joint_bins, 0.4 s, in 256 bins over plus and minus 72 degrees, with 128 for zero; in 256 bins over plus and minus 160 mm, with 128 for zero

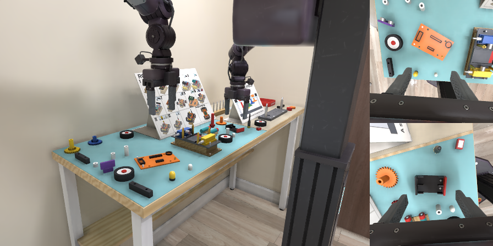R joints 80 69 -122 119 -54 -22 54, 306 -285 79, -1 0 -100, -99 16 1, 90. L joints 99 51 -120 133 -69 -12 -12, 314 181 189, 0 0 -100, -1 -100 0, 73. Torso joints 854. Base. Camera -202 695 364, 61 -74 -29, -77 -64 1

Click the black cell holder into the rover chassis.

125 126 127 124 132 128 137 233 129 144 123 131 128 124 115 169 128 128 128 128
